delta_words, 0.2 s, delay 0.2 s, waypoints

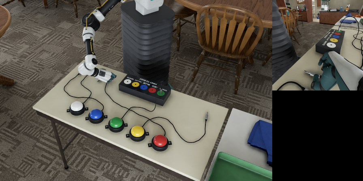R -183 1282 1503, 16 81 56, 96 0 -27, 18, tips 17 24 106, 17 70 107, 6 44 74, -10 40 66, -21 39 60. Base. Camera 1315, 0 68 73, 100 0 0

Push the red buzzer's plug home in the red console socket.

R down 3 away 3 tipaway 1 open 1t500500499i500500500m500500500r500500500l500500500 B501500500
